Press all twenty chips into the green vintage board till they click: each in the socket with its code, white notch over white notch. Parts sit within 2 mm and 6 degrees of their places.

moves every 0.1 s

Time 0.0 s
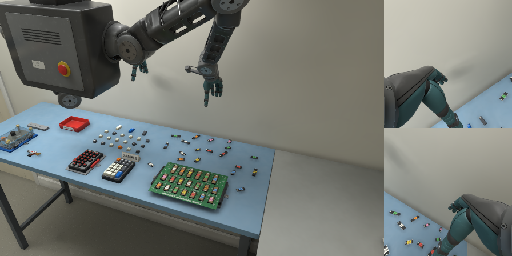C531 R520628524499600499536501593096t515488623i521606624m504606625r487607622e523511443 L438616567501600500463500407096t515512623i521394624m504394625r487393622e362630536

hold
R500497500 L500497500
R500491500e500491500 L500491500e500491500
R500486500e501486500 L500486500e499485500
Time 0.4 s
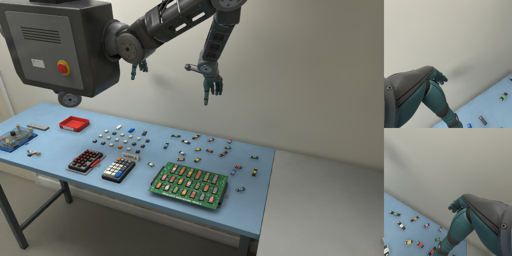C531 R520625524499600500536501593096t515488623i521606624m504606625r487607622e522509443 L437613567501600500463500407096t515512623i521394624m504394625r487393622e362628536

R501486500e502487500 L500486500e498484499
R500493500 L500493500e499492499
hold
hold
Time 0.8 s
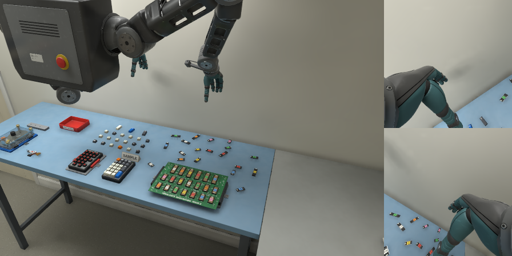C531 R520622524499600499536501593096t515488623i521606624m504606625r487607622e523506443 L438611567501600500463500407096t515512623i521394624m504394625r487393622e362624536

hold
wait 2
Li499500500m500504500
Li498500500m500524497r500516501
Li496500500m501550480r500544493
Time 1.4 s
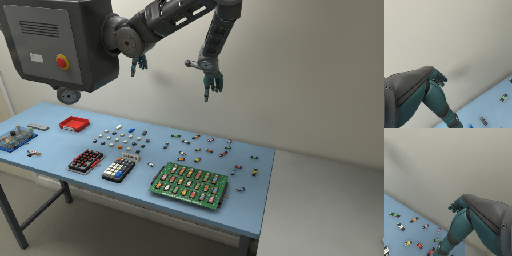C531 R520622524499600499536501593096t515488623i521606624m504606625r487607622e523506443 L438611567501600500463500407095t515512623i520394624m504410624r487403623e362624536

Li495500500m502555456r502562465
Lm502534457r503548448
Lm501513473r502520457
Lr501504480
